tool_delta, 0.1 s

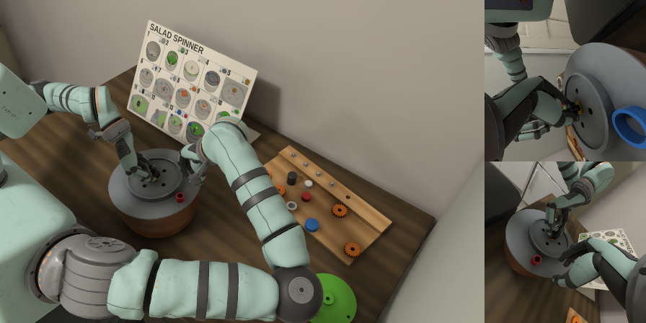R -88 690 587, 0 100 0, -67 0 74, 26, tips 12 20 105, 20 59 105, 5 59 105. L -190 722 618, 62 78 13, -17 -2 98, 11, tips 13 -20 105, 13 -50 106, 6 -37 54. Base. Camera 878, 2 74 68, 100 -3 0

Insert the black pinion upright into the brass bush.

R500500500500500500501t500500500i501499500m500500501 L503500503500500500489t501492499i501507498m500500501 B500500500
